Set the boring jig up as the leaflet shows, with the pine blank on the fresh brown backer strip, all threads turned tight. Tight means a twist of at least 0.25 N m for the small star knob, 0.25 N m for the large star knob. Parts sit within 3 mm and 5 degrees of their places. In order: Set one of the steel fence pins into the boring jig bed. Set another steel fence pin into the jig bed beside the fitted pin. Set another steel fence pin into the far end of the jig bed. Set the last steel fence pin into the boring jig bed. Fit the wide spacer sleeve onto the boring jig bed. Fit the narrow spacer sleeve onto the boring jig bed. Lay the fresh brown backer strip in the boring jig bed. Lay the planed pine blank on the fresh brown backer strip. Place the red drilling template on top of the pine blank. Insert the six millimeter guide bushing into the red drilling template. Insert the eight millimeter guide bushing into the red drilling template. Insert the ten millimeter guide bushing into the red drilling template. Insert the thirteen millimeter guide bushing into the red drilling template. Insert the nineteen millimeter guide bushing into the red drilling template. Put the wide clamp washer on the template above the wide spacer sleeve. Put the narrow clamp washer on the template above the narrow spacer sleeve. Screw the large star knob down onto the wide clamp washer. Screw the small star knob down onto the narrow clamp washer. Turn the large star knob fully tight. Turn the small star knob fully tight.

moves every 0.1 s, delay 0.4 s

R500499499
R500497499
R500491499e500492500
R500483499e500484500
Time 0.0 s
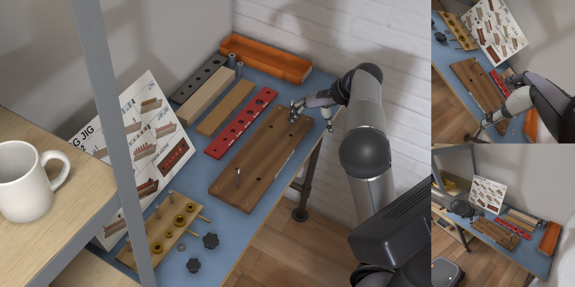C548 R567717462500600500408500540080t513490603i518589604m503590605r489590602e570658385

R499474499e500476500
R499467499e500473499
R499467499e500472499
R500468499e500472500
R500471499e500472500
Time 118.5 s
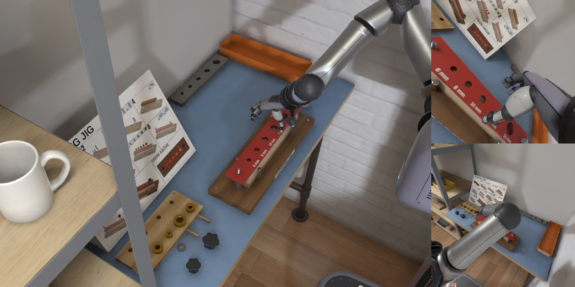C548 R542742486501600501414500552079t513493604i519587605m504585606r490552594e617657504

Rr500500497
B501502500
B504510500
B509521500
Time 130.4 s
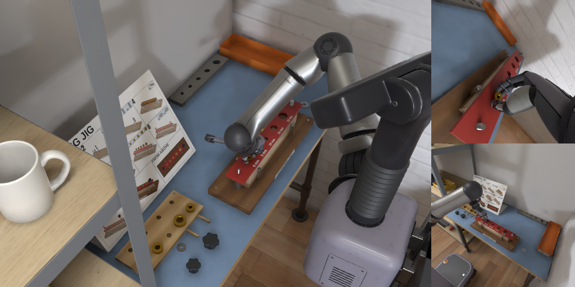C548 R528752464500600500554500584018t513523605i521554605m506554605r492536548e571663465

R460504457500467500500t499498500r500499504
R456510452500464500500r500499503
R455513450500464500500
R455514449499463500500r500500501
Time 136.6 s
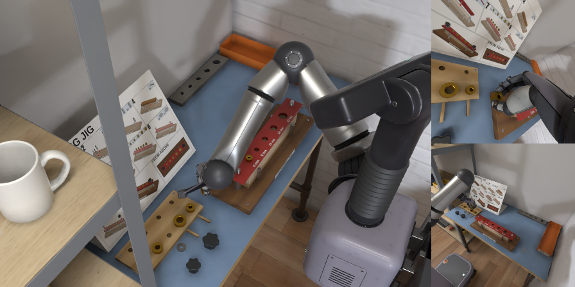C548 R501748438500600500490500599017t513525604i520554605m506555605r492535548e551658454

R535495538500529499500
R537498539501531499500e533510517
R538501540501534500500
R537503540501534500500
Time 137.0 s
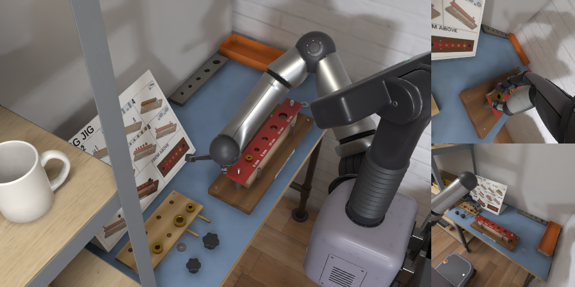C548 R515744452499600500532500595017t513525604i520554605m506555605r492535548e563657460

R532508535500529500500
R524513526500521499500
R515515515500513499500
R508511507
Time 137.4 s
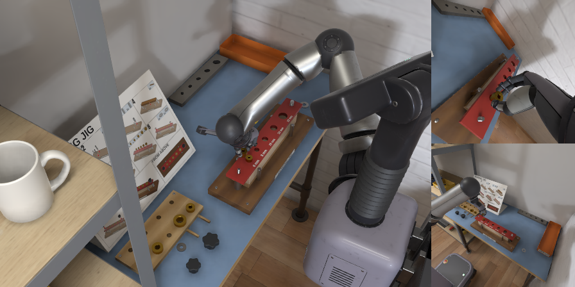C548 R526743465500600500562500578017t513525604i520554605m506555605r492535548e574661465

hold
hold
hold
hold
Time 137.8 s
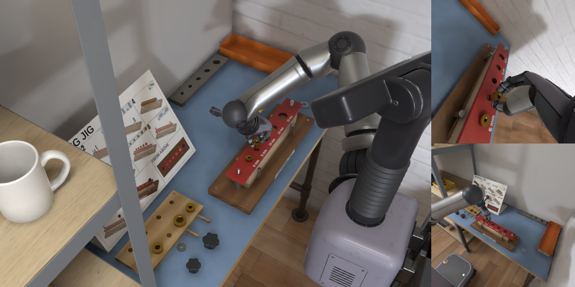C548 R534747474500600500579500562017t513525604i520554605m506555605r492535548e578664467

hold
hold
R499499497
hold
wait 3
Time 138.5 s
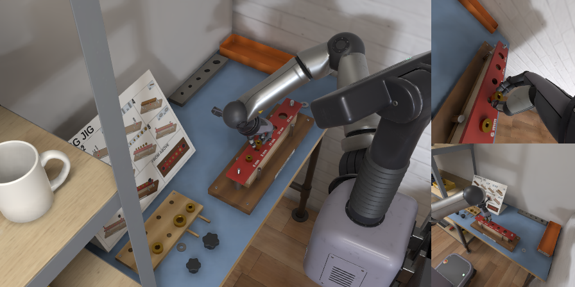C548 R535748474500600500579500561017t513525604i520553605m506555605r492535548e578664467

R499501499
R499502499
R499503500
R499504500
R500505499
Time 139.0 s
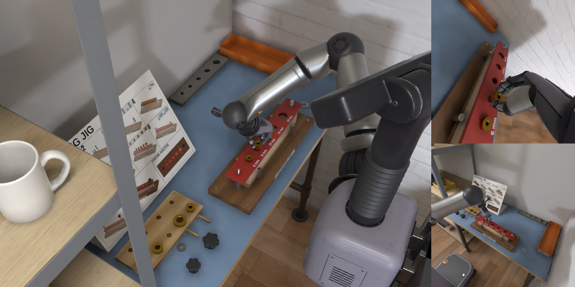C548 R535748474500600500579500561017t513525604i520553605m506555605r492535548e578664467

R500506499
R500505499
hold
hold
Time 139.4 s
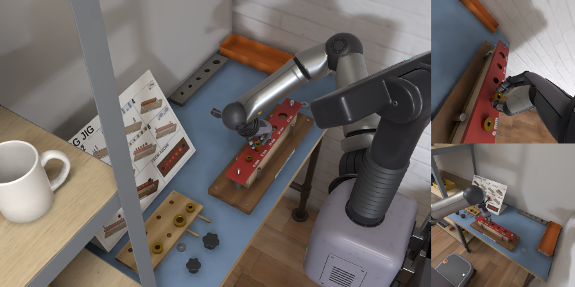C548 R534750474500600500579500561017t513525604i520553605m506555605r492535548e577665467

hold
Rt502506499i499495499m500496499
hold
R500500499
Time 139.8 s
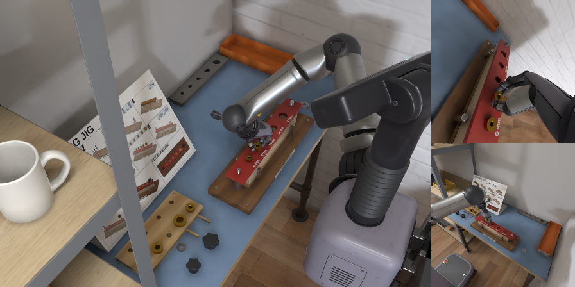C548 R534751474500600500579500561017t513525604i520554605m506555605r492535548e576665468

R500503498
R500505498
hold
hold
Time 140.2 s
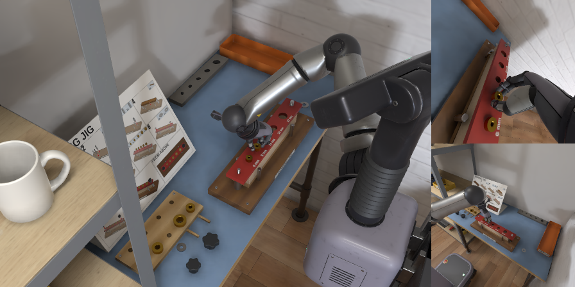C548 R534751474500600500579500561017t514524604i520553605m506554605r492535548e576665468

hold
R500499499t500506499i499497499m500498499
Rt500502500i500499500m500499500
Rt500499500i500501500m500501500
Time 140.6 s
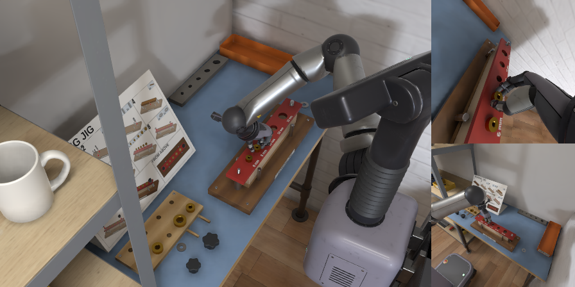C548 R534753474500600500579500561017t514524604i520553605m506554605r492535548e575666468

R500497499t500498500i500502500m500502500
R500488499t500497500i500503500m500504500
R497478497500501500500t500501500i500499500m500499500
R485476487500503500500t500496500i500505500m500504500r500499501
R472481475500506500500t500493500i500509500m500507500r500499504
R459492465501509500500r500499505
R453501459500510500500t499496500r500499505
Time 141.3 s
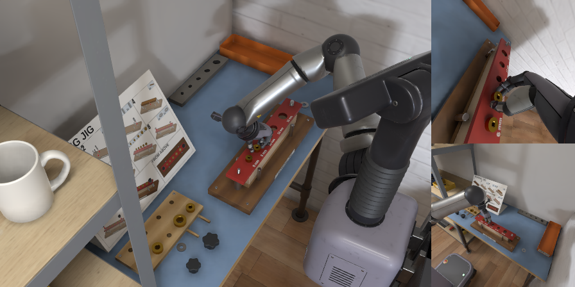C548 R534751474500600500579500561022t513521605i520556606m506557605r492535548e577665467

R450507457500511500500m500502500
R450510456500511501500r500500502
R451514456500511501500
R452519457500510501500
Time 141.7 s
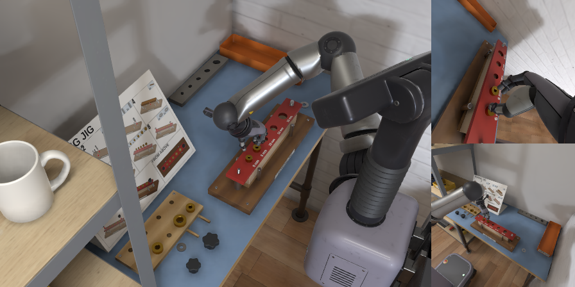C548 R525746467500600500583499555035t513516605i520563606m506563605r492534552e565662463

R454525459500510500500
R455529461500509500500
R458532462499509500500
R461532465499508501500
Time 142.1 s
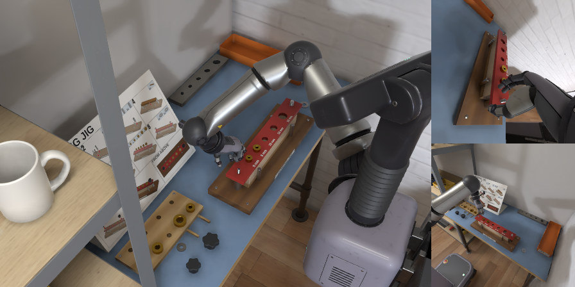C548 R509749454500600501589499545037t513515605i520564606m506564605r492534555e546666455

R469530472500507501500
R478525480500505501500
R488516488
R495508494
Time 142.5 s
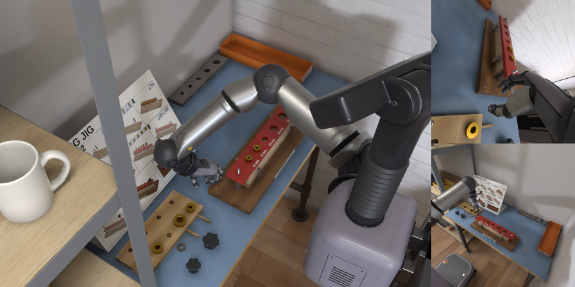C548 R494759442501600500594499535037t512515605i520564606m506564605r492534555e531677446

hold
hold
hold
hold
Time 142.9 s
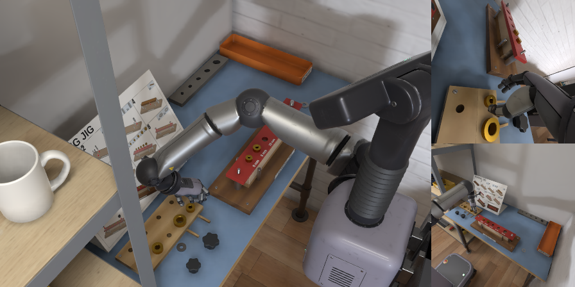C548 R487766435501600500595499530037t512515605i520564606m506564605r492534555e526684440

hold
R501499500
hold
hold
R501499500
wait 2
R501503499t500504500i500498500m500499500
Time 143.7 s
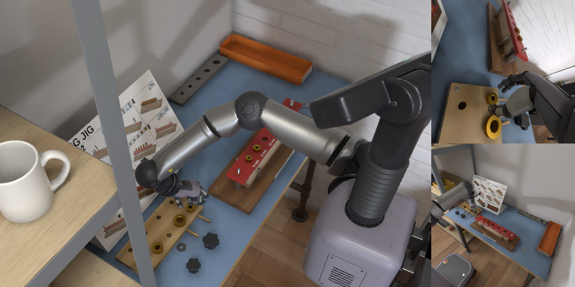C548 R487767435500600500595500530037t512515605i520564606m506564605r492534555e526684440

R501507498t500508499i499496500m499497500r500500498
R501512498t500506500i500494500m500495500r500500501
R501514498t500505500i500494500m500495500r500500501
Rt500504500i500494500m500495500
R501505499t500504500i500494500m500495500
Rt500499500i500494500m500495500
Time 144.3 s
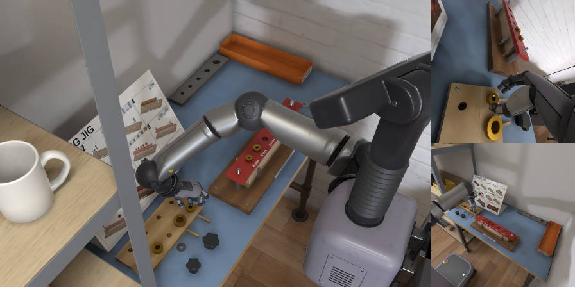C548 R487769435500600500595500530028t513520604i520561606m505561605r492534554e525686440

Ri500499500m500495500
Rt500505499i499497499m500499500
R500500499t501511498i499496499m500499499r500500497
Rt501508498i500497499m500500499
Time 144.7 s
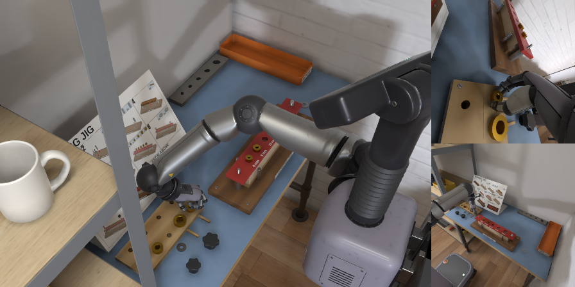C548 R487771435500600500595500530021t513522605i520555606m505556605r492534556e525687440

hold
Rr500500498
R501498499r500500498
R501487499
R502475501i499496499m500498499r500501498
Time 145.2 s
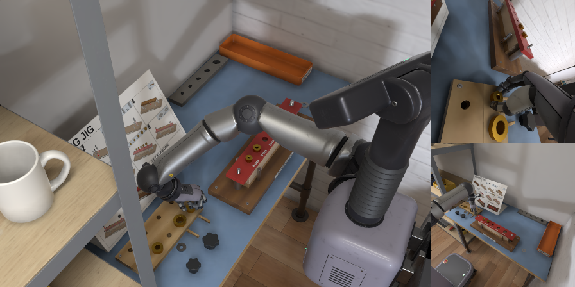C548 R487771435500600500595500530020t512522605i520554606m505555605r492534553e525687440

R510462509500498500500
R521456519500496500500
R533458529500494500500t501507499
R541462536500493500500t501508498r500500499
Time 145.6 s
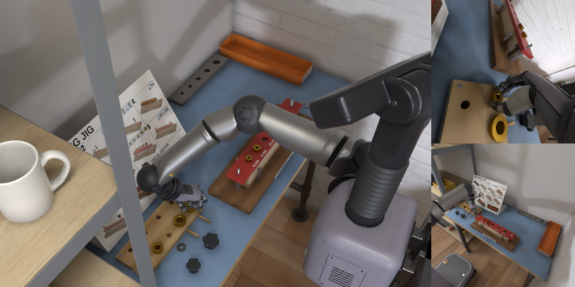C548 R487770435500600500595500530020t513523604i521555606m505556605r492534551e526685440

R545466540500492500500
R546469541500491500500i499495498m500497499r500501499
R547474542500491500500
R548479543500491500500
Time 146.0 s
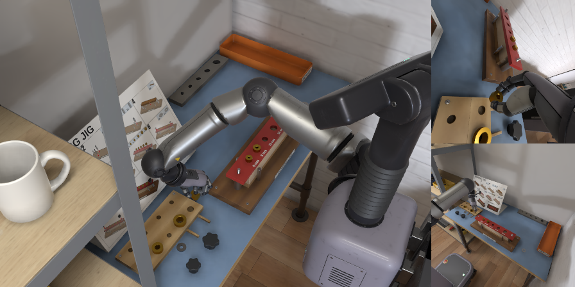C548 R494757442500600500594500534020t513523604i520555606m505556605r492535550e535673449

R549484544500491499500
R550488545501491499500
R550491545501491499500
R550495545501491500500
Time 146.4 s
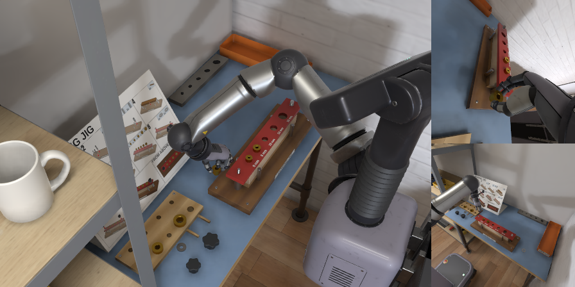C548 R509748455499600500590501543019t513523604i520555605m506556605r492536549e552665459

R549498544500491500500
R546502541500491499500
R536509531500493499500
R524514520
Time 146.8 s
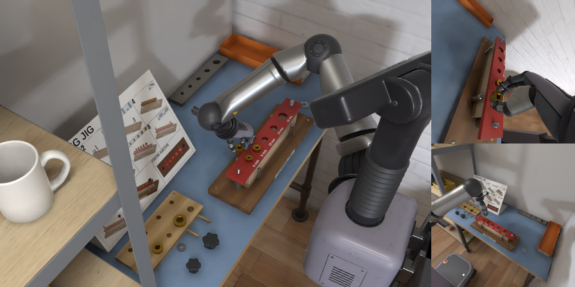C548 R525744470500600500585500552019t513523604i520555605m506555605r492536548e571663465

R512513510
R504507504501499500500
R501503500
R500500499
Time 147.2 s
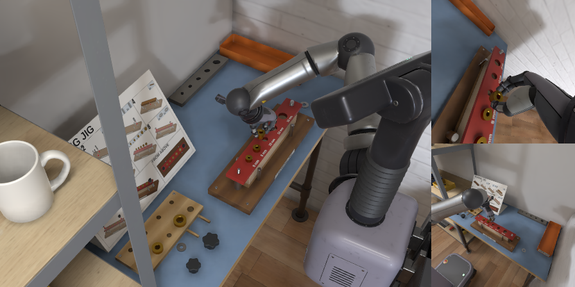C548 R540745483500600500580501560019t513523604i520555605m506555605r492536548e587667469

hold
hold
hold
hold
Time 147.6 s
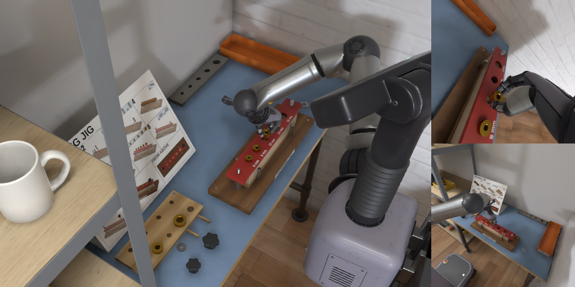C548 R541748485500600500580500561019t513523604i520555605m506555605r492536548e588668469

R499499498
hold
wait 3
R499500499
R499502498
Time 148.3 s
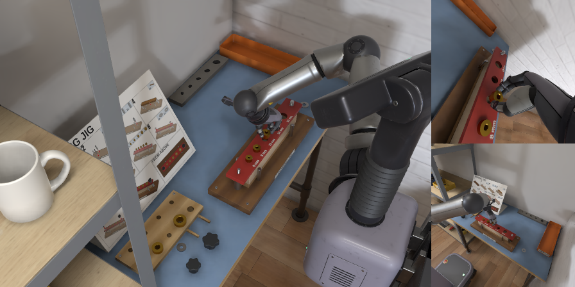C548 R541748484500600500580500561019t513523604i520555605m506555605r492536548e588668469

R499503498
R500504499
R500505499
R500506499
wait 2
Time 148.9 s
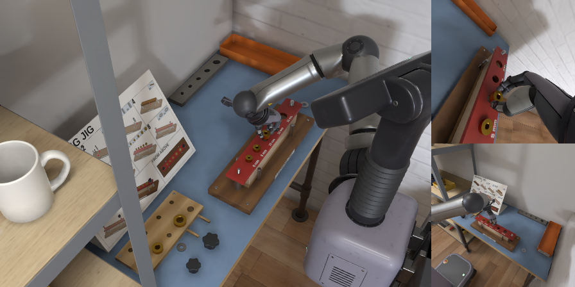C548 R541749484500600500580500561019t513523604i520555605m506555605r492536548e587668469

hold
hold
R500503499
R499505499
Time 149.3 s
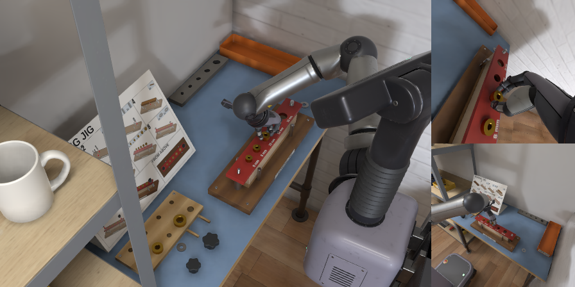C548 R541751484500600500580500561019t513523604i520555605m506555605r492536548e586668469

R499505499
hold
hold
hold
Rt501505499i499496499m500498499
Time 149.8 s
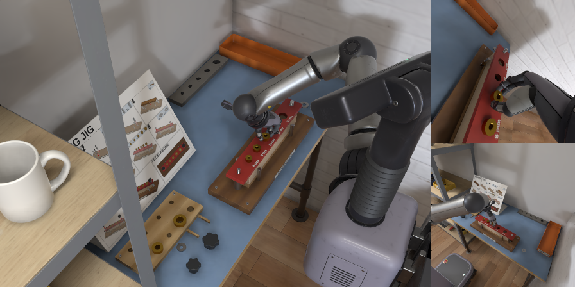C548 R541752484500600500580500561019t513523604i520555605m506556605r492536548e585669470

R500498499t500502500i500499500m500499500
Rt500499500i500501500m500501500
R500496499t500498500i500502500m500502500
R499486497t500497500i500503500m500504500
R496476494500498500500t500501500i500499500m500500499
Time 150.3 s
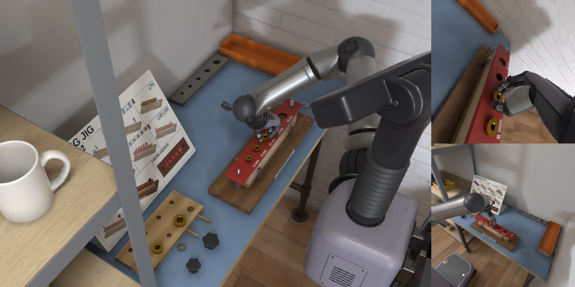C548 R541752484500600500580500561020t513523604i520555605m506556605r492536548e585669470

R484476482500490500500t500496500i500505500m500504500r500500501
R472484468500481500500t500492500i500508500m500507500r500499504
R460495455500473499500r500499504
R454503447500468499500r500499504
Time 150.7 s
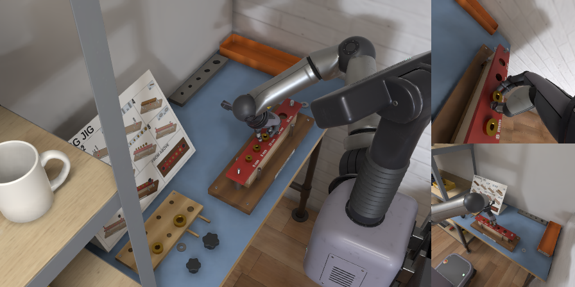C548 R541750484500600500580500561025t512520604i520558605m506559605r492536548e586667469

R451508444500466500500m500502500r500499503
R451510443500466500500e448495484
R451511444499466500500r500499502
R451512444499466500500
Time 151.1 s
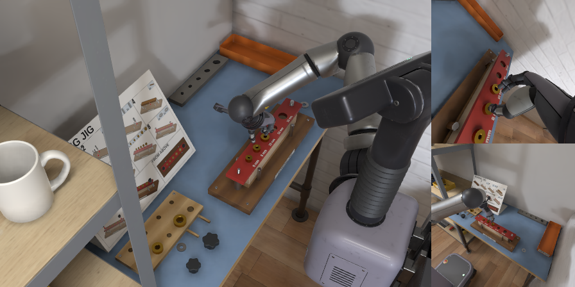C548 R532745475500600500565500576038t512514604i521565605m506565605r492535552e577662466

R451514444499466501500
R451515444499467501500
R452515444499467501500
R452515444500467500500
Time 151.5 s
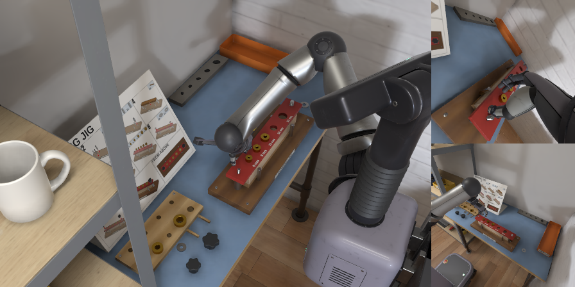C548 R516749457501600501533499595040t512513604i521566605m506566605r492534555e560661461

R452516444500466500500
R452516444500466500500
R452516444499467501500
R452516445499467501500
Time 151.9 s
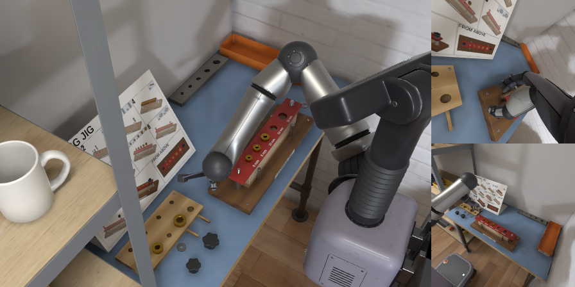C548 R500754440500600500496500600041t512513604i521566605m506566605r492533556e544663452

R452516446500467501500
R454516448500468500500
R462516457500474500500
R472515468500480501500
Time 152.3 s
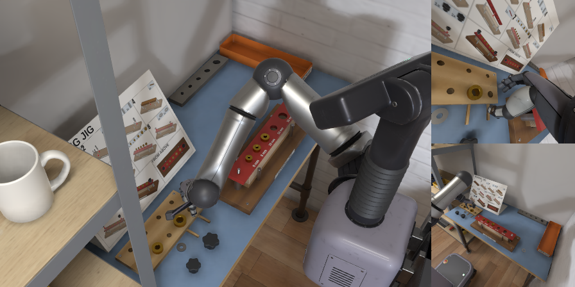C548 R484759422501600500459500591041t512513604i521566605m506566605r492533556e532667441

R484511482e492514493
Re496509498
hold
hold
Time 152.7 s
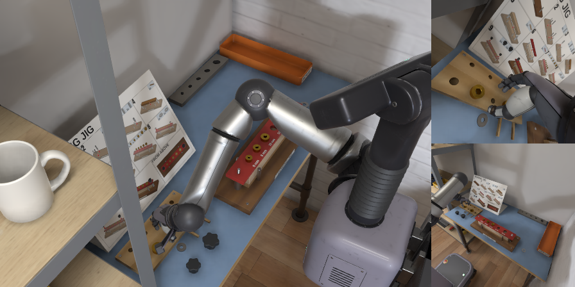C548 R469765407501600500432500573041t512513604i521566605m506566605r492533556e524673432

R500499499500500500500
hold
hold
R501500500
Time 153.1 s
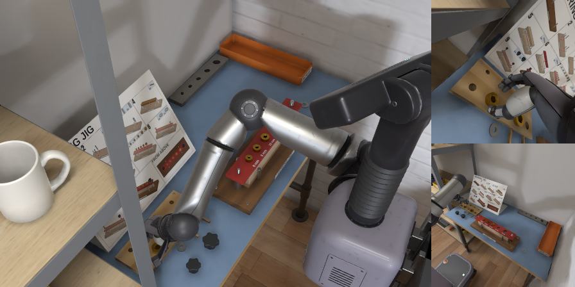C548 R466767404500600500427500568041t512513604i521566605m506566605r492533556e523676432

hold
Rt500501500i499499500
R501503500t500505500i499497500m500498500r500500499
R502507500t500504500i500496500m500497500r500501500
R502512500t500505500i500495500m500496500
R502514500t500504500i500495500m500496500
R501511500t500504500i500494500m500496500
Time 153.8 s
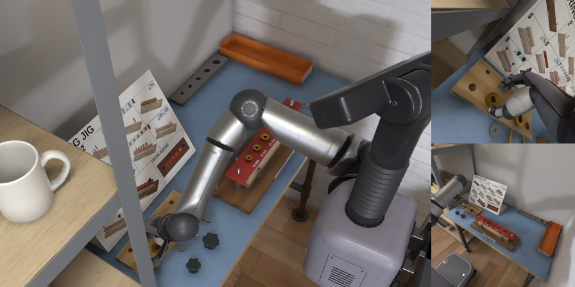C548 R467767404500600500427500568040t512513604i520565605m506566605r492533556e523676432

Rt500504500i500494500m500496500
Rt500504500i500499500m500496500
Rt500499500m500496501
Rm500496501
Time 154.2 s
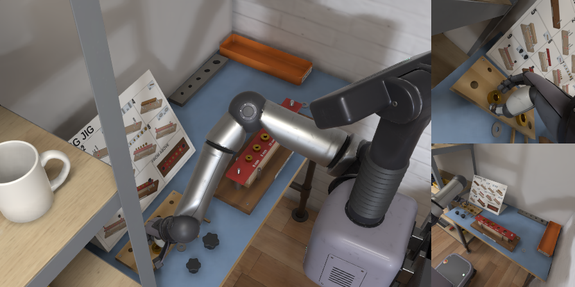C548 R467771404500600500427500568029t513518604i520559605m506561605r492534556e522678431

Rt500504499i500495499m500499499
Rt501509499i499494499r500500498
Rt501508499i499496499
Rr500500498
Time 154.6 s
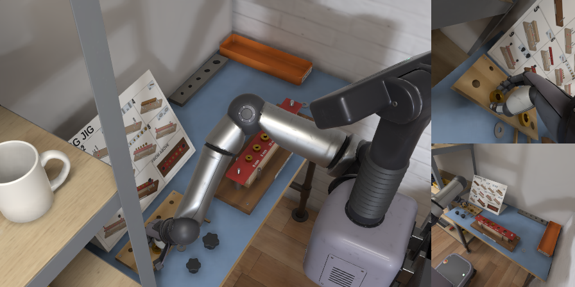C548 R467772404500600500427500568026t513519605i520558606m506558606r492534556e522679431

Rt500506499m500498500r500500498
Rt500505499r500500498
hold
Rr500500498
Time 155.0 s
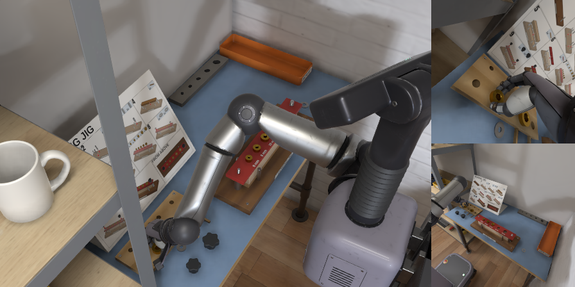C548 R467772404500600500427500568024t513520605i520557606m506558605r492534554e522679431

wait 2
R501487500
R503474502500501500500
R513464514500507500500
R524463527500515500500
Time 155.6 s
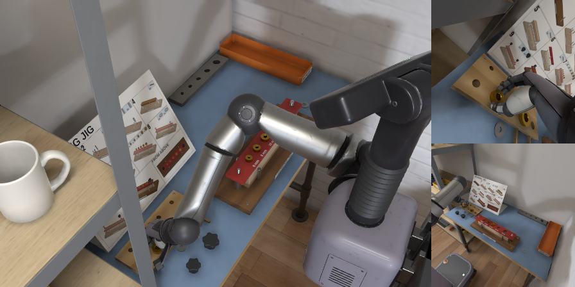C548 R467772404500600500427500568024t512520605i520557605m506557605r492534551e522679431

R535469540500522500500t501506499
R542476547500526500500t501507499i500495499m500498499r500501499
R545481551500528500500t501508498m500497499
R546483552500528500500r500501498
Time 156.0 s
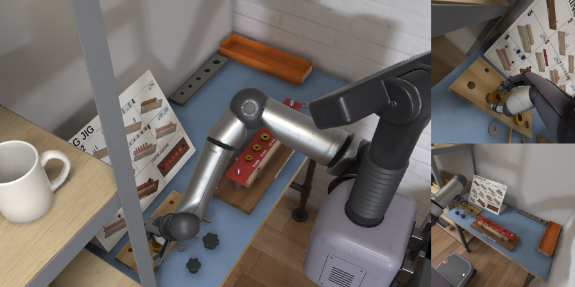C548 R469764406500600500429500571024t512520605i520557605m506558605r492534550e526672435

R546483552500528499500
R547483552500529499500e539488532
R546483552500529499500
R546483552501529500500
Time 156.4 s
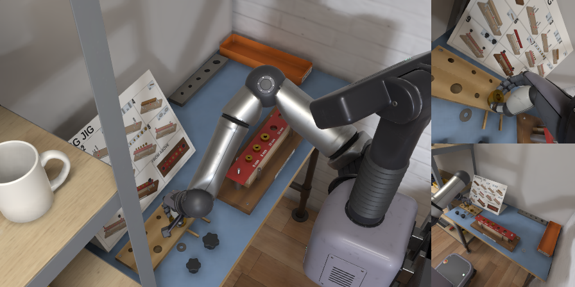C548 R482756421500600500451500587024t512521605i520557605m506557605r492535550e535664444

R546484552501529500500
R546484552501529500500
R546486552500529499500
R546487551500529499500
